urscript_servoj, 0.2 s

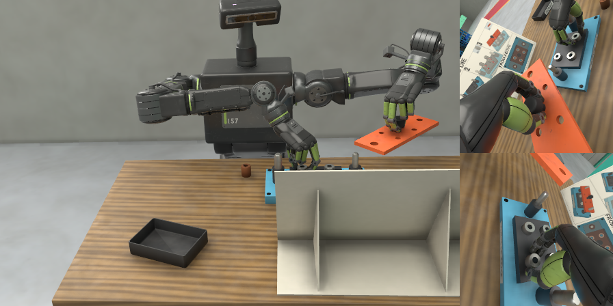R joints 104 6 -85 99 -98 64 -139, 388 163 57, -2 1 -100, 53 85 0, 27, tips 15 26 124, 24 67 125, 6 69 125, -10 42 56, -22 42 51. L joints -3 94 40 103 115 -89 -25, 368 411 163, 9 8 -99, -71 70 -1, 13, tips 16 -31 123, 24 -60 125, 5 -60 125, -10 -43 56, -22 -41 51. Torso joints 243. Base. Camera 1757 111 780, -89 -9 -44, -7 100 -6
servoj([1.8082, 0.1028, -1.4852, 1.7241, -1.7084, 1.1147, -2.4264]) # right
rq_move(185) # right
set_thumb([0.015, 0.026, 0.124]) # right
set_index([0.024, 0.067, 0.125]) # right
set_middle([0.006, 0.069, 0.125]) # right
set_ring([-0.010, 0.042, 0.056]) # right
set_little([-0.022, 0.042, 0.051]) # right
servoj([-0.0465, 1.6401, 0.7061, 1.7939, 2.0035, -1.5505, -0.4343]) # left
rq_move(219) # left
set_thumb([0.016, -0.031, 0.123]) # left
set_index([0.024, -0.060, 0.125]) # left
set_middle([0.005, -0.060, 0.125]) # left
set_ring([-0.010, -0.043, 0.056]) # left
set_little([-0.022, -0.041, 0.051]) # left
set_torso([0.243])
set_base([0.000, 0.000, 0.0000])

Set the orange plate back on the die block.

servoj([1.8141, 0.1020, -1.4853, 1.7275, -1.7097, 1.1206, -2.4124]) # right
rq_move(139) # right
set_thumb([0.015, 0.016, 0.124]) # right
set_index([0.024, 0.077, 0.125]) # right
set_middle([0.006, 0.075, 0.125]) # right
set_ring([-0.010, 0.041, 0.062]) # right
set_little([-0.022, 0.041, 0.055]) # right
servoj([-0.0446, 1.6517, 0.7106, 1.7868, 2.0129, -1.5527, -0.4327]) # left
rq_move(255) # left
set_thumb([0.017, -0.055, 0.114]) # left
set_index([0.022, -0.047, 0.120]) # left
set_middle([0.005, -0.049, 0.119]) # left
set_ring([-0.010, -0.042, 0.056]) # left
set_little([-0.021, -0.041, 0.051]) # left
set_base([0.000, 0.000, -0.0001])
